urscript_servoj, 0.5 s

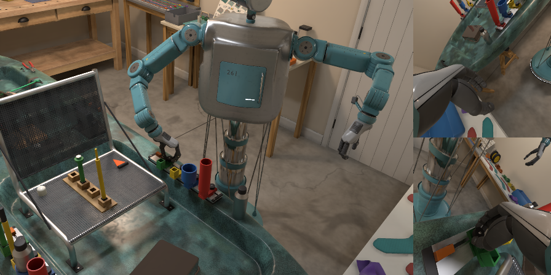R joints 14 51 -37 96 86 -63 -76, 327 -254 30, 0 1 -100, 0 100 1, 20, tips 16 27 124, 24 62 125, 6 62 125. L joints 28 87 -30 104 95 -69 -26, 364 459 245, -24 20 -95, -73 61 31, 40, tips 15 -19 124, 24 -74 125, 6 -74 126. Torso joints 465. Base. Camera 1652 123 1066, -82 -14 -55, -21 98 6
servoj([0.2379, 0.8921, -0.6372, 1.6767, 1.4978, -1.1034, -1.3189]) # right
rq_move(202) # right
set_thumb([0.016, 0.027, 0.124]) # right
set_index([0.024, 0.062, 0.125]) # right
set_middle([0.006, 0.062, 0.125]) # right
servoj([0.4825, 1.5198, -0.5253, 1.8129, 1.6499, -1.2066, -0.4579]) # left
rq_move(149) # left
set_thumb([0.015, -0.019, 0.124]) # left
set_index([0.024, -0.074, 0.125]) # left
set_middle([0.006, -0.074, 0.126]) # left
set_torso([0.465])
set_base([0.000, 0.000, 0.0000])

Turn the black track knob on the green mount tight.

servoj([0.0146, 0.9334, -0.5162, 1.8491, 1.2281, -0.8054, -0.7458]) # right
rq_move(244) # right
set_thumb([0.019, 0.051, 0.117]) # right
set_index([0.022, 0.051, 0.122]) # right
set_middle([0.006, 0.051, 0.120]) # right
servoj([0.4836, 1.5132, -0.5255, 1.8100, 1.6444, -1.2098, -0.4572]) # left
set_thumb([0.016, -0.020, 0.124]) # left
set_middle([0.006, -0.073, 0.125]) # left
set_torso([0.466])
set_base([0.000, 0.000, 0.0001])
